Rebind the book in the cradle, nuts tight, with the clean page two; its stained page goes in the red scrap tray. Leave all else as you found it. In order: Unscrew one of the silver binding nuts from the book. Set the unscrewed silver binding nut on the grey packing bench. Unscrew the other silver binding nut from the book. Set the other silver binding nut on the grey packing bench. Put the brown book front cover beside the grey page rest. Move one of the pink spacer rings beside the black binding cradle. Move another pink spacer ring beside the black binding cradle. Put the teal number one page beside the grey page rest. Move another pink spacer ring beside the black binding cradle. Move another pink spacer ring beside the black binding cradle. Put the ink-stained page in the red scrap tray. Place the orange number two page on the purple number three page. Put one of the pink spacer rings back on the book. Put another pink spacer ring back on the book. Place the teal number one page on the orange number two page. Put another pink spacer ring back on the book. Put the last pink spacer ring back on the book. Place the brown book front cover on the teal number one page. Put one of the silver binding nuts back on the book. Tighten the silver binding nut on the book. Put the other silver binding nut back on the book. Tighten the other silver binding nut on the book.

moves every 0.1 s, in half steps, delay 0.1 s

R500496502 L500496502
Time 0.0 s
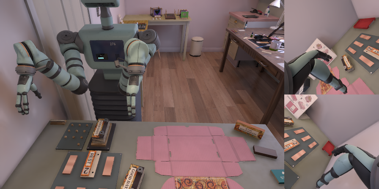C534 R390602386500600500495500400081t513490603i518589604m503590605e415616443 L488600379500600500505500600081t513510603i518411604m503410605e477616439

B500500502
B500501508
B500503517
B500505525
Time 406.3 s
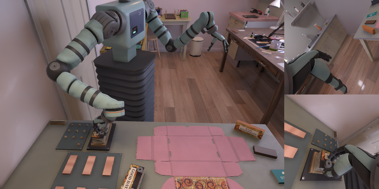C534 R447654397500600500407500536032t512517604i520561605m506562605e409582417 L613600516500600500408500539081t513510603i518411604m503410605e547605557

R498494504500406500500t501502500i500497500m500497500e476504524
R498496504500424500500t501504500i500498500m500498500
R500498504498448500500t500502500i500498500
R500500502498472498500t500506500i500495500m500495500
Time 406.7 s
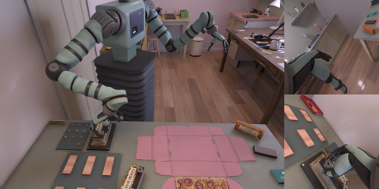C534 R447654398499600501403500474028t513519604i520559605m506560605e404584422 L613600516500600500408500539081t513510603i518411604m503410605e547605557

R500502502t500504500i500495500
R500500502500500500500i500495500m500495500
R500498502500504500500t500504500i500495500m500495500
R500498502500520500500t500501500i500499500m500499500
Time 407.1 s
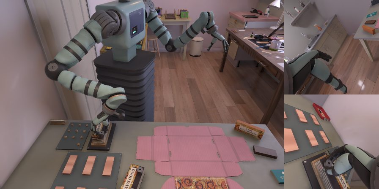C534 R447655398500600500406500467019t513523604i520555606m506555605e404584423 L613600516500600500408500539081t513510603i518411604m503410605e547605557

R500496502500540500500t500505499i500497499m499498499
R500498502500568500500t501509497i499496498m499497498
R500498502500590500500t501510497i499495498m499496498
R500496500500598500500t502510497i499494498e523484470
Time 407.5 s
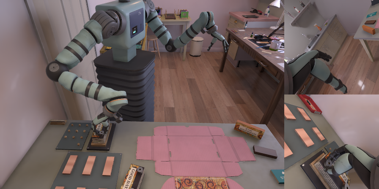C534 R447655398500600500400500505016t511525604i520554605m505553605e408582417 L613600516500600500408500539081t513510603i518411604m503410605e547605557

R500494500500600500500t503510497i499493498m500496498
R498494500500600500500t504511497m500495498e504488490
R498496502500596500500t505512496i499492497
R498496502500578500500t505513496i498491497m500494498
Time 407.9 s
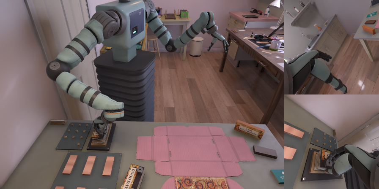C534 R447655397500600500431500572015t511526603i520554605m505553604e409579415 L613600516500600500408500539081t513510603i518411604m503410605e547605557

R500496502500554500500t504508498i499494499m500496499
R500496502500526500500t501502500i499498500m500499500
R498496502500508500500t500499500i500501500m500501500
Rt500499500i500501500m500501500
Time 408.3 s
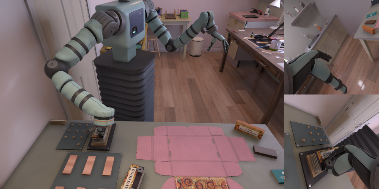C534 R447655397500600500459500591016t510525604i520554605m505553605e408579415 L613600516500600500408500539081t513510603i518411604m503410605e547605557

Rt500498500i500502500m500502500
Rt500498500i500503500m500503500
Rt501494500i500506500m500506500
Rt502494500
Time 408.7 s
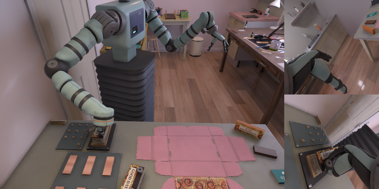C534 R447655397500600500459500591021t510523604i520557605m505556605e408579415 L613600516500600500408500539081t513510603i518411604m503410605e547605557

hold
Rt502497501m500502501
hold
Rm500501500
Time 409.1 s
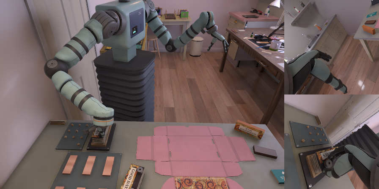C534 R447655397500600500459500591032t513517605i521561605m505561605e408579415 L613600516500600500408500539081t513510603i518411604m503410605e547605557

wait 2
R500496502500480500500
R500494502500458500500e506506498
R500494504500432500500
R500494504500412500500
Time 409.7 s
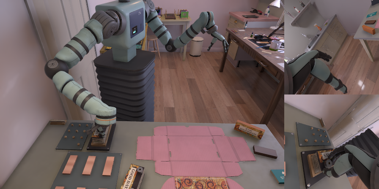C534 R447654397500600500440500580032t513517605i521561605m505561605e409580415 L613600516500600500408500539081t513510603i518411604m503410605e547605557

R500494502500402500500
R498496502500400500500e490516518
R498496504500402498500
R498494504498406498500t500503500i499497500m500498500
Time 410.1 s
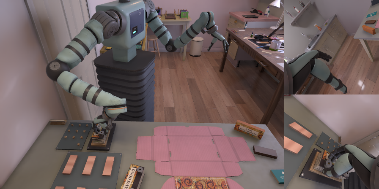C534 R447654397500600501402500518032t513517605i521561605m505561605e408582418 L613600516500600500408500539081t513510603i518411604m503410605e547605557

R498496504498424500500t500505499e471520539
R498498504500448502500t500503500
R500500502500474500500t500505500i500495500m500496500
R500502502i500495500m500496500
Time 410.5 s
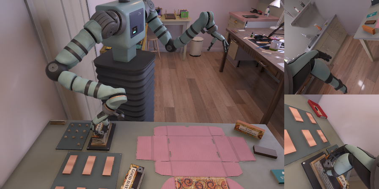C534 R447654398499600501405500468026t513520604i520559605m505560605e403585424 L613600516500600500408500539081t513510603i518411604m503410605e547605557

R500502502t500505500i500495500m500496500
R500500502498504500500t500505500i500495500m500495500
R500496502498518500500t500499500i500499500e508506498
R500496502500540500500t500501499i500498499m501500500
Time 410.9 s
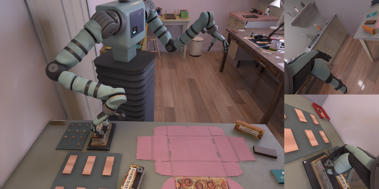C534 R447655397500600500405500470018t513524605i520554606m505555605e404586424 L613600516500600500408500539081t513510603i518411604m503410605e547605557

R500498502500568500500t501508498i499496499m500498499
R500498502500588500500t501515496i499493498m500496498
R500496502500598500500t502518495i499492498m499493497
R500496502500600500500t503516495i499491497e512482478
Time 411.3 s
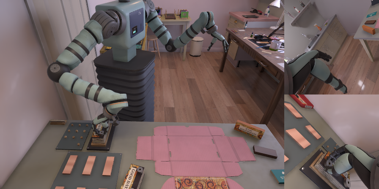C534 R447655397500600500403500524016t511525604i520553606m505554605e409582416 L613600516500600500408500539081t513510603i518411604m503410605e547605557

R500494502500600500500t505514496
R498494502500596500500t506511497i498492497m500495498
R498496502500576500500t507510498i498493498e490498506
R500496502500552498500t506508498i498495499m500497499
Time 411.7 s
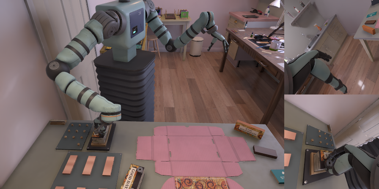C534 R447655397499600500444500583014t509526604i521553605m505554605e409580416 L613600516500600500408500539081t513510603i518411604m503410605e547605557

R500496502500526498500t502503500i500498500m500499500
R498496502500508500500t500500499i501500500m500501500
Rt500499500i500501500m500501500
Rt500498500i500502500m500502500
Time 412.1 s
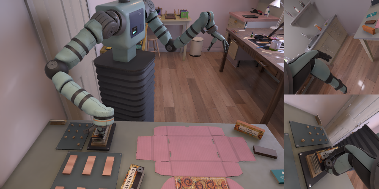C534 R447654397500600500459500591017t508525604i522554606m505555605e408580416 L613600516500600500408500539081t513510603i518411604m503410605e547605557

Rt501498500i500502500m500503500
Rt501494500i500506499m500506500
Rt503493500i499506499m500506500
Rt503494500m500504500
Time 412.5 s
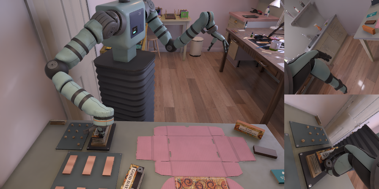C534 R447654397500600500459500591024t509521604i521558605m505559605e408580416 L613600516500600500408500539081t513510603i518411604m503410605e547605557

Rt503497500
hold
hold
hold
R500496502500482500500
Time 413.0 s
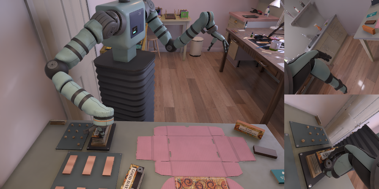C534 R447654397500600500459500591032t512517604i520561605m505562605e408580416 L613600516500600500408500539081t513510603i518411604m503410605e547605557

R500496502500458500500
R500496502500432500500
R500496502500412500500e506510502
R500494504500402500500
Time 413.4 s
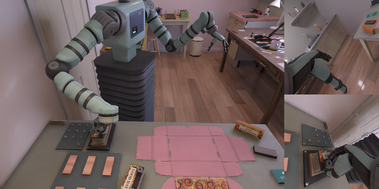C534 R447654397500600500427500569032t512517604i520561605m505562605e410581415 L613600516500600500408500539081t513510603i518411604m503410605e547605557

R498494504500400500500
R498496504500402500500e479524532
R498496504498406498500t500503500i500498500m500498500
R498496504498424500500i499500500m500499500
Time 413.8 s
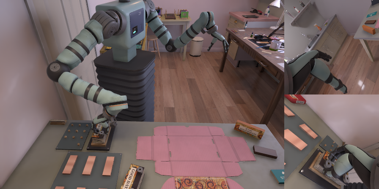C534 R447654397500600501400500500032t512517604i520561605m505562605e406585422 L613600516500600500408500539081t513510603i518411604m503410605e547606557

R498496504498448500500t501507499i499498500m500497499
R500502502500474500500t500503500i500497500m500496500
R500504502500492500500t500503500i500491500m500491500
Rt500502501i500491501m500497501
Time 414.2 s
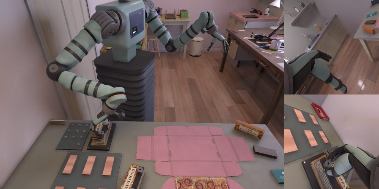C534 R447654398500600500406500467024t513522604i520559605m505558605e403587426 L613600516500600500408500539081t513510603i518411604m503410605e547605557

R500498502500504500500i500496500m500496500
R500498502500520500500t500499500m501500500
R500498504500540500500t500504499i500498499m500497499
R500496502500566500500t501508498i499496499m500496499e527476456
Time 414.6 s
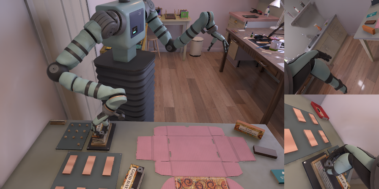C534 R447655397500600500403500477019t513522605i520554605m505554605e405587424 L613600516500600500408500539081t513510603i518411604m503410605e547605557

R500496500500590500500t501507498
R500496500500600500500t501508498i499495499m500497499
R500494502500600500500t503509497i499495498m500496498
R500494500500600500500t505510497i499494498m500495498e502488490
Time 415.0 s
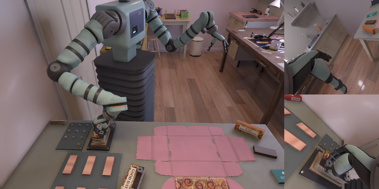C534 R447655398500600500409500542016t509524604i520553605m505553605e410580415 L613600516500600500408500539081t513510603i518411604m503410605e547605557

R498496500500598500500t506512497i499493498m500494498
R498496502500578500500t505510498i499495499m500494498
R500494502500552500500t504506499i499496499m500497499
R500496502500528500500t502501500i500499500m500499500
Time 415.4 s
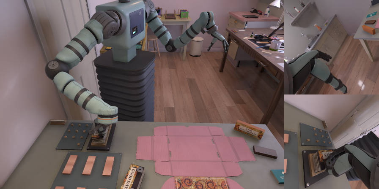C534 R447655397500600500452500588015t510525604i520553605m506553605e408579415 L613600516500600500408500539081t513510603i518411604m503410605e547605557

Rt500499500i500500499m500501500
Rt501498500i500501500m500502500
Rt501498500i499502500m500503500
Rt501497500i499502500m500503500
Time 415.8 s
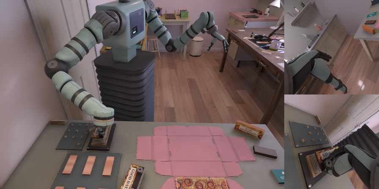C534 R447655397500600501459499591019t510523604i520555605m506554605e408579415 L613600516500600500408500539081t513510603i518411604m503410605e547605557

Rt501495500i500506500m500507500
Ri500506500
Rt502497500
Rt502498501
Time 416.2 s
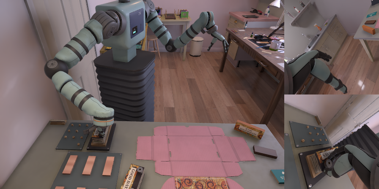C534 R447655397500600500459499591029t511519604i520560605m506561605e408579415 L613600516500600500408500539081t513510603i518411604m503410605e547605557

hold
hold
R498496502498480498500
R498494502498458498500
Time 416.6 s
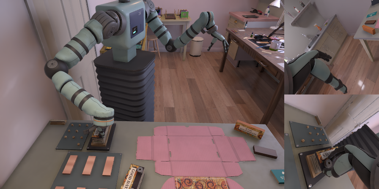C534 R447655397500600500454500589032t513517605i520562605m506562605e408579415 L613600516500600500408500539081t513510603i518411604m503410605e547605557

R500494502500432500500e510506496
R500494502500412500500
R500494504500404500500
R500496504500400500500e492516516
